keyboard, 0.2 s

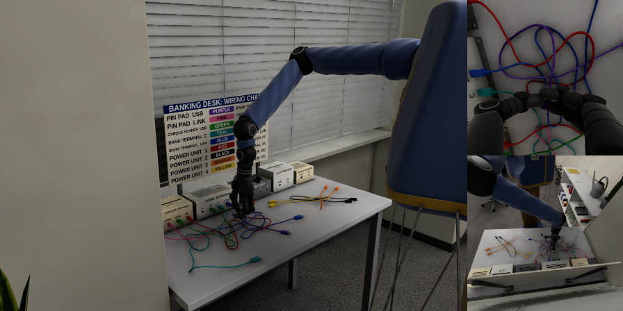R 13 668 1372, -11 99 6, 49 11 -86, 0, tips 0 -13 159, 15 0 156, -15 17 163. Camera 721, -1 29 96, 100 2 0

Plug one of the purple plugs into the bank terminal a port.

> d24 s4 q15
